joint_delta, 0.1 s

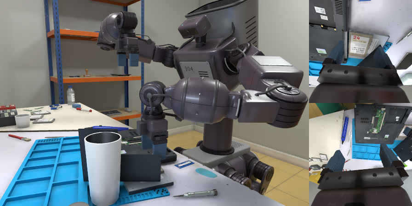R joints 120 59 -67 116 107 -96 85, 577 -68 334, 0 0 -100, 0 100 0, 94. L joints 67 61 -40 104 70 -95 37, 672 258 76, 0 0 -100, 22 97 0, 80. Torso joints 128. Camera 1036 766 334, -58 -80 -18, -81 58 1

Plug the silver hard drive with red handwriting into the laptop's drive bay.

L496486490475481519484500
